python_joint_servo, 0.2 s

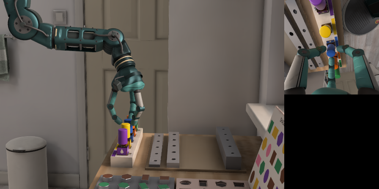R joints 23 7 79 -35 -65 -117, 404 -199 99, -1 1 -100, -23 97 1, 34, tips 0 -26 153, 22 13 152, -22 13 152. Torso joints 844. Base. Camera -171 -1321 422, 48 86 -19, 87 -49 0
arm.servo_j([0.404, 0.126, 1.373, -0.605, -1.126, -2.050])
arm.gripper.move(0.034)
arm.move_thumb(0.000, -0.026, 0.153)
arm.move_index(0.022, 0.013, 0.152)
arm.move_middle(-0.022, 0.013, 0.152)
torso.move(0.844)
base.move(0.000, 0.000, 0.000)

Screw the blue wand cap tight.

arm.servo_j([0.476, 0.064, 1.450, -0.357, -0.901, -2.560])
arm.move_thumb(0.000, -0.025, 0.152)
arm.move_index(0.022, 0.013, 0.153)
arm.move_middle(-0.022, 0.013, 0.153)
